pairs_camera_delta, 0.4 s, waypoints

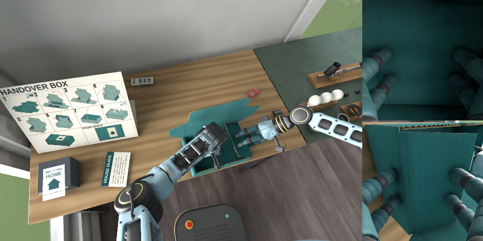R 248 80 780, -70 44 56, -66 -11 -74, 62, tips 18 -38 131, 19 40 131, -19 38 131, -19 -38 131. L 103 141 831, -2 42 91, -95 27 -14, 71, tips 19 44 131, 19 -44 131, -19 -43 131, -19 43 131. Base. Camera 1607, 2 -42 -91

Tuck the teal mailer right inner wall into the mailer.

R: position x=-7 y=+10 z=+23 rotation rx=+4.4 ry=+14.7 rz=-7.4 grip=-6 thumb thumb_x=+0 thumb_y=+0 thumb_z=+0 index index_x=+0 index_y=-6 index_z=+0 middle middle_x=+0 middle_y=-6 middle_z=+0 ring ring_x=+0 ring_y=+0 ring_z=+0 | L: position x=-2 y=+6 z=+10 rotation rx=+0.0 ry=-0.2 rz=+0.2 grip=-2 thumb thumb_x=-1 thumb_y=-2 thumb_z=+1 index index_x=+0 index_y=-1 index_z=+0 middle middle_x=+0 middle_y=-1 middle_z=+0 ring ring_x=+0 ring_y=-3 ring_z=+1 | base forward=+0 left=+0 turn_left=+0.0
